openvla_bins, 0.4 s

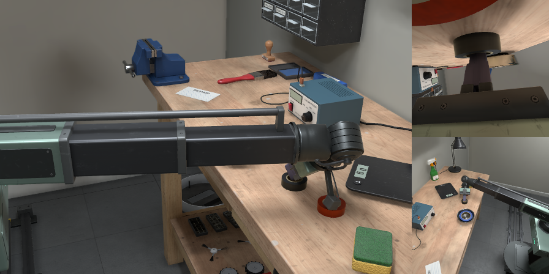R 198 76 1129, -39 37 85, -83 25 -49, 0. Camera 610, 0 -89 -45

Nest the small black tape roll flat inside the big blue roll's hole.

128 128 128 128 128 128 35
